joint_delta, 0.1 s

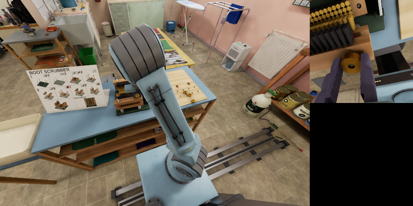R joints -40 27 -35 114 8 53 166, 493 103 148, 0 0 -100, -13 -99 0, 27. Torso joints 484. Base. Head -19 52. Camera 11 161 665, 59 -20 -78, -32 -95 0

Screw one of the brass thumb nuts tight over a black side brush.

R496501494501503501502474 B500500500
